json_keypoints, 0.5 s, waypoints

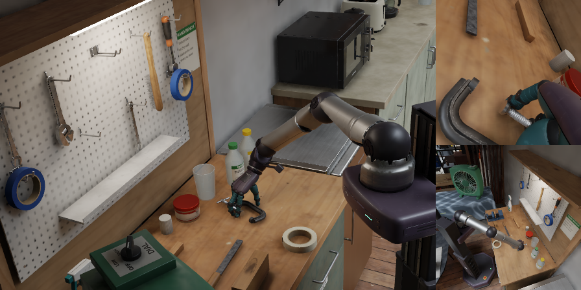R 298 -527 14, 6 2 -100, 93 36 6, 93, tips 15 -10 123, 23 96 127, 6 100 125, -10 40 66, -21 39 60. Camera 785 1158 1213, -21 -86 -47, -96 28 -9
{"arm": {"points": [291.0, -529.8, 134.0, 244.9, -547.3, 10.9, 350.5, -507.0, 17.6], "thumb": [14.8, -10.1, 123.3], "index": [23.3, 95.9, 127.2], "middle": [5.8, 100.2, 125.5], "ring": [-10.0, 40.0, 66.1], "little": [-21.0, 38.6, 60.0]}}

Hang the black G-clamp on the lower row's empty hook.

{"arm": {"points": [291.6, -529.4, 130.7, 254.2, -542.7, 8.1, 341.3, -508.5, 13.7], "thumb": [14.9, 0.5, 124.1], "index": [23.4, 104.1, 125.1], "middle": [6.4, 90.8, 125.5], "ring": [-10.1, 39.9, 65.9], "little": [-20.8, 38.4, 59.9]}}
